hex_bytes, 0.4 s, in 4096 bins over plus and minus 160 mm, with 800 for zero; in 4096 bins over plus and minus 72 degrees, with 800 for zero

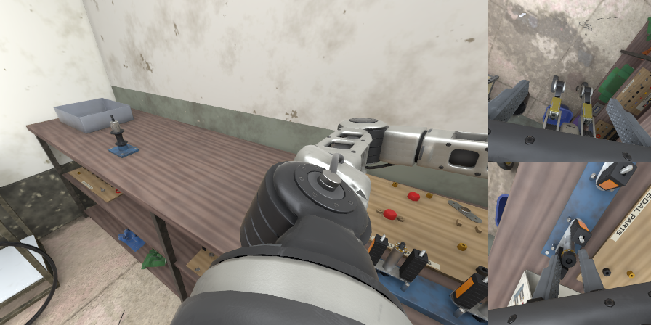R 437 330 162, 0 100 0, -16 0 99, 26. L -426 99 -84, 0 100 0, 27 0 96, 110. Base. Head -74 32. Camera 457, 0 52 85, 100 0 0

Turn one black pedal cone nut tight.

7FE7FE8057FA8042BDC39800800800800800800000800800800800800
